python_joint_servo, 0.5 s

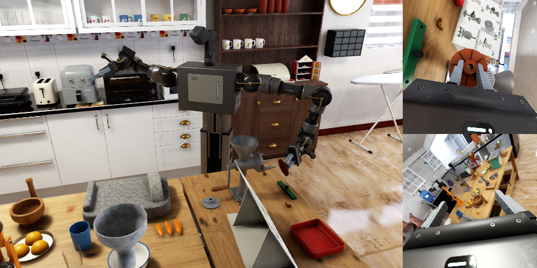R joints 72 112 -35 144 -57 -26 -17, 407 -540 554, 95 -24 -21, -31 -86 -41, 110. L joints 15 89 -103 109 68 12 -35, 341 510 150, 91 -33 -24, 17 -24 96, 30. Torso joints 808. Base. Camera 1742 550 926, -86 -31 -41, -33 94 -1
right.servo_j([1.259, 1.947, -0.609, 2.506, -1.004, -0.454, -0.294])
right.gripper.move(0.110)
left.servo_j([0.257, 1.550, -1.802, 1.899, 1.193, 0.211, -0.603])
left.gripper.move(0.030)
torso.move(0.808)
base.move(0.000, 0.000, 0.000)

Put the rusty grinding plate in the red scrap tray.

right.servo_j([1.262, 1.948, -0.614, 2.505, -1.001, -0.454, -0.296])
left.servo_j([0.396, 1.656, -1.585, 1.860, 0.623, 0.048, -0.675])
left.gripper.move(0.000)
